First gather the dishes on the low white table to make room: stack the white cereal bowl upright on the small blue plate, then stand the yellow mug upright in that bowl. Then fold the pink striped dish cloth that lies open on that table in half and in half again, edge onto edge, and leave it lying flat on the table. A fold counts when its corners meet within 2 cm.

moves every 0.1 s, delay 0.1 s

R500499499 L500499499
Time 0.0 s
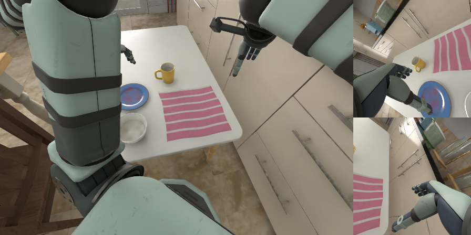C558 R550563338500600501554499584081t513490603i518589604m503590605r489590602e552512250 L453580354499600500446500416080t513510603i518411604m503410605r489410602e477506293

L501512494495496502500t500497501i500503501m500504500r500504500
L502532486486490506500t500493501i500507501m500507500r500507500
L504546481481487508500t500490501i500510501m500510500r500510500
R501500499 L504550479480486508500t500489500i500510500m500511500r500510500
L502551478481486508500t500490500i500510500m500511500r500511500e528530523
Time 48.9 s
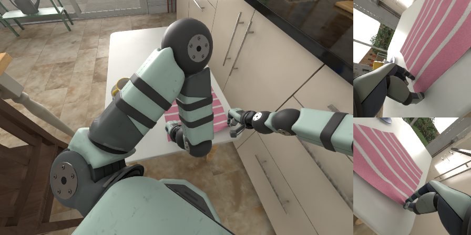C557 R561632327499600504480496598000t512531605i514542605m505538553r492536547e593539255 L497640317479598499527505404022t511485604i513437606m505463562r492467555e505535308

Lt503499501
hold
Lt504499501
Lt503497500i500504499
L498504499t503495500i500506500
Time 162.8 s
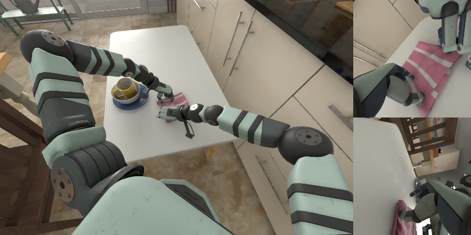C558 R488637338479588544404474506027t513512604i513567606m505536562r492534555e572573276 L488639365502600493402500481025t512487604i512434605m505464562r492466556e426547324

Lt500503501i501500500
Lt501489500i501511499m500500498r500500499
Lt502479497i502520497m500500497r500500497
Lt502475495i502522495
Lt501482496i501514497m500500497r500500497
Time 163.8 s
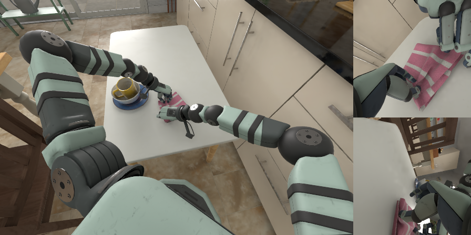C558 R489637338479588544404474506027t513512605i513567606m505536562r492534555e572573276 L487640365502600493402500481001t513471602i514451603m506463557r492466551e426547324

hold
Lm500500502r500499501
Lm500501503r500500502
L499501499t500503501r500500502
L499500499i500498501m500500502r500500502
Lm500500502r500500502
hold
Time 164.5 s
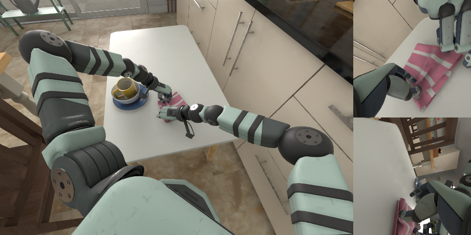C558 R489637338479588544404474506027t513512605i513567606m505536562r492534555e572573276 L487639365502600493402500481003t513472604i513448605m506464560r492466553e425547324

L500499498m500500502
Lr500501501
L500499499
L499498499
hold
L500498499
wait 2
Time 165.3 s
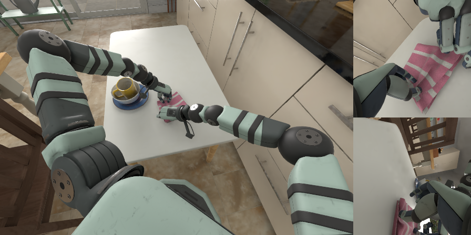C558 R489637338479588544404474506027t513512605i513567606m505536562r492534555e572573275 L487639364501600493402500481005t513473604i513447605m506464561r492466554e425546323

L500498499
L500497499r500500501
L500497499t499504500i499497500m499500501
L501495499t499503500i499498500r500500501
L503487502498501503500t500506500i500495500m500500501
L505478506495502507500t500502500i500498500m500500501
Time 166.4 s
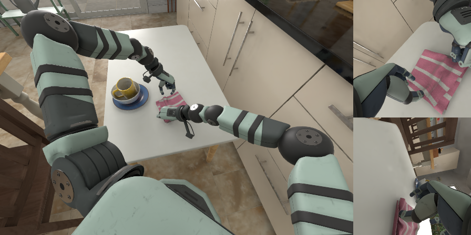C558 R488637338479588544404474506027t513512605i513567606m505536562r492534555e571573275 L489626368489598484402486484021t512484604i513437605m505464562r492466555e435538324

Li500496500
hold
R501497499
R502487500500501500500
R505479504500504501500t500502500i500498500 L498500497500499500500t500497500i500502500
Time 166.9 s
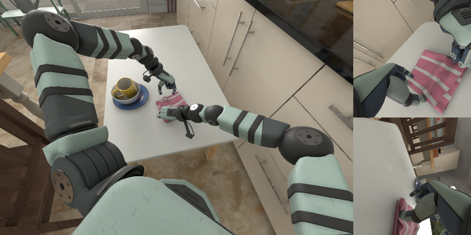C558 R489636338479588544404474506027t513512605i513567606m505536562r492534555e572572275 L489626368489598484402486484032t512491604i513430605m505464562r492466555e435538324

R510483513499511503500t500503500i500497500 L493501494499497500500t500495500i500503500
R514491522497518505500t501509499i501491499m500500499r500500498 L488503490498496500500t501490499i501509499m500500498r500500499
R516497527497522505500t500502500i500498500m500501500r500500501e500511501 L486504489498496499500t500498500i500502500m500499500r500500501
R516499528498522505500t500503500i500497500r500500501e499513500 L486504489498496499500t500498500i500503500m500500501r500500501
R516499528498522506500t499500500m500500501r500500501 L486504489498495500500m500500501
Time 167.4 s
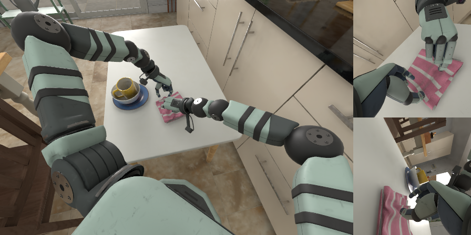C558 R494630347485588545410469530018t513518604i513561605m505536561r492534555e574571275 L485628364491598481403487479022t513484604i513436605m505463561r492466555e430538322

R516498527498522506500t500506499i500492499m500500499r500500499 L486504489498495500500t500493499i500508499m500500499r500499498e484506494
R516499527497522505500t500501500i500499500m500500501r500500499 L486504488498495499500t500499500i500502500m501500500r500499500
R515499526497521505500t500503500i500497500r500500501 L486503489498496499500t500497500i500503500m500500501
R508499515499513503500t500503500i500498500r500500501 L492501493499498500500t500495500i500505500m499500500r500501500
R503499504t500500501i500499500 L498500497t500501500i500500501m499500500r500501500
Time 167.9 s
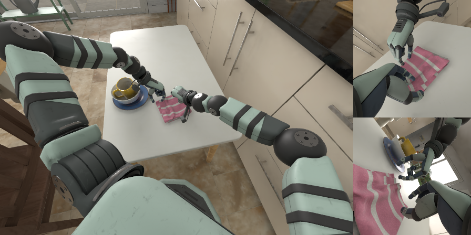C558 R504630362494589545433463565015t513520604i513558605m505536562r492534555e570576276 L477630358494597477405487471018t513482604i513439605m506463562r492466555e421540318

Rt501508499i501491498m500500499r500500498 Lt500501500i500499500
Rt499500500i500499500m501500500r500500499 Lt501493499i501508498m501500499r500500499
Rt500503500i500499500 Lt500499501i500501500m501500500r500500501
Rt500499501i499503501r500500501 Lr500500501
Rt500499500 Li499496501m500500501
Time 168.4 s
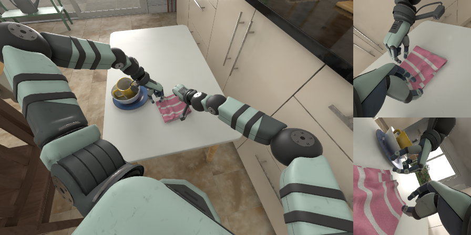C558 R504630364495589545436463567008t513524604i514554605m506536562r492534555e569576276 L477631358494597476405487471012t513478604i513444605m506464562r492467555e420540318

R499499499
hold
hold
hold
R497504503 L501505501
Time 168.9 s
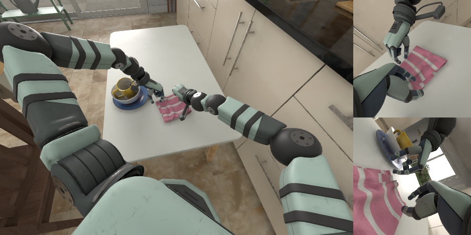C558 R504630364495589545436463567010t513523604i513555605m506537562r492534556e569576276 L477631358494597476405487471015t513480605i513441605m505464562r492466556e420540318

R494509507 L503510503
R495512506 L502513503
R497512503 L502512502
R498511501 L501510500
R500510500 L500508499
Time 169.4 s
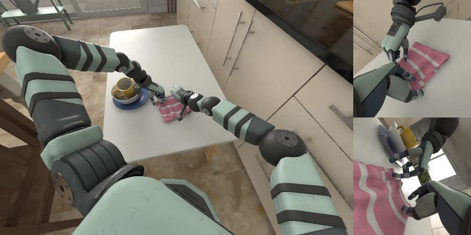C558 R502635367495589545436463567010t513523604i513555605m506537562r492534556e564579277 L478637360494597476405486471015t513480605i513441605m505464563r492466556e423543320

R500506499 L500504499
hold
hold
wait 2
R502500500t500500501 L499500498
R504500501 L497500497
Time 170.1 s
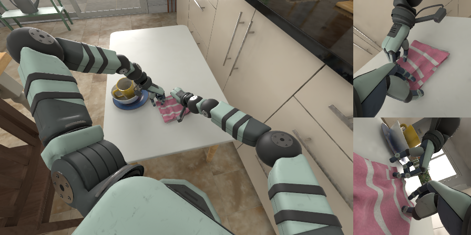C558 R502638367496589545436463567010t512524604i513555605m506537562r492534556e563581277 L478639360494597476405487471015t513480605i513441605m505464563r492466556e423544321

R505500501 L496500497
R506500501 L496500497
R506500502t500498500 L495500497
R505500502 L496500497
Rt500497500 L497500497
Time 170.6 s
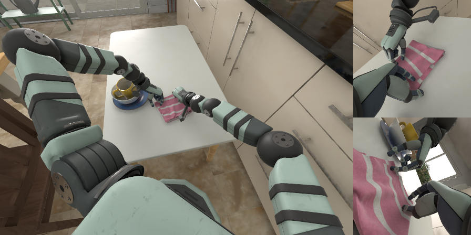C558 R504638368496589545436463567008t513525604i513555605m506537562r492534556e564581277 L476639359494597476405487471015t513480605i513440606m505464563r492466556e422544320

hold
R501500499t499496501
L500500499
Li500502499
Rt499495501 L498500498
L497500498
Rt498495500
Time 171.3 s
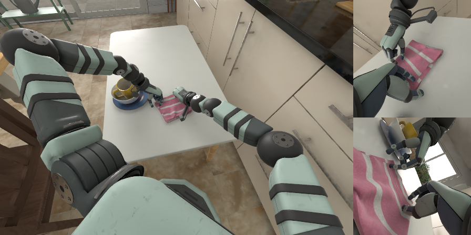C558 R505638368495589545436463567008t513525605i513555605m506537562r492534556e564581277 L475639358494597476405487471015t513480605i513440605m505464563r492466556e421544320

Rt498495500
Rt498495500 L499499499i500503500
hold
Rt499495501
Rt499495501 L500499499i500503500
L500492499
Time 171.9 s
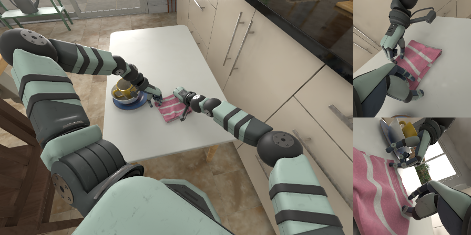C558 R505638368495589545436463567009t513524604i513555605m506537562r492534556e564581277 L474638358494597476405487471016t513480605i512440605m505464563r492466556e420544320

L500485500i500503500
Rt499495501 L503482505500501501500i500501500
Rt499495501 L505483511500502502500i500499500
L507484518501503502500i500498500
L508486522502504502500
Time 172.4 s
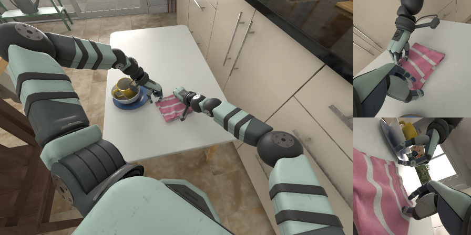C558 R505638368496589545436463567011t512523604i513555605m506537562r492534556e564581277 L476631362491597477405485473015t513480605i513442605m505464563r492466556e425540320

Rt500496501 L509487524502505502500
L509488522501505502500
Rt501496501 L506492513
L502497504
Rt501496501
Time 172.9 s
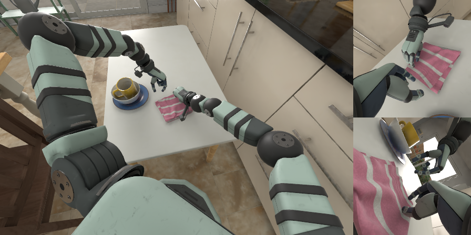C558 R505638368496589545436463567011t512523605i513555605m506537562r492534556e564581277 L479626372487597479404483479015t513480605i513441605m505464563r492466556e433539324

hold
Rt501497501 L499500497
L494505488501498503500
L489510479502495505500
L487512475503494506500e485497491
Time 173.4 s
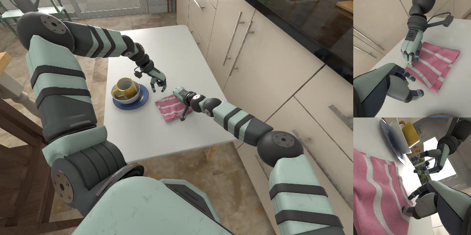C558 R505638368496589545436463567010t512523605i513555605m506537562r492534556e564581277 L478627370486597479404481478015t513480605i513441605m505464563r492466556e432538323

Rt502497500 L487513475502494507500
L491513481501496505500
R500500499 L495514488501498503500
L497515494
R500499498 L499514496
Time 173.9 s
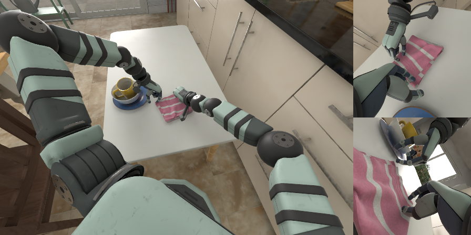C558 R505638368496589545436463567010t513523604i513555605m506537562r492534556e564581277 L472634360478596481409473469015t513480605i513441605m505464563r492466556e426537319

R502499492e508504498 L503508492
R504499486 L505502487
R505500484 L505500483
R505500484 L505500482
R505500483 L505500483i500497501
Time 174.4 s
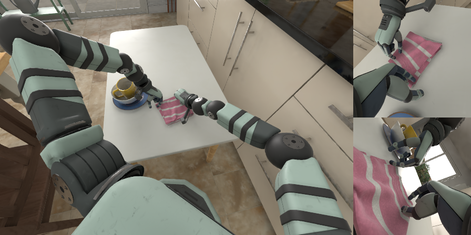C558 R506637364496589545436463567011t513523604i513555605m506537562r492534556e569581276 L473638355478596481409473469014t513480605i513443605m505464563r492466556e426538320

R506500483 L505500483
R506499484t500498501 L505500483
R505498485 L505500484i500497501
R503492491 L503500489
R501485497t500499500
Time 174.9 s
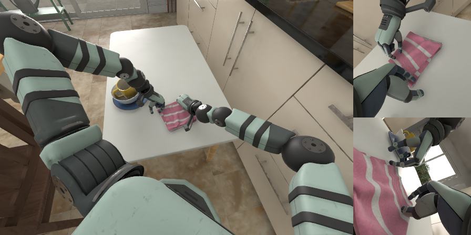C558 R509637355496589545436463567011t513522605i513555605m506537562r492534556e578579273 L476638347478596481409473469015t513480605i513442605m505464563r492466556e424536318

R500482503t500501500
R501483506t500502499
R502488512 Li499497500
R502493516e490501504
R501496511e494504502
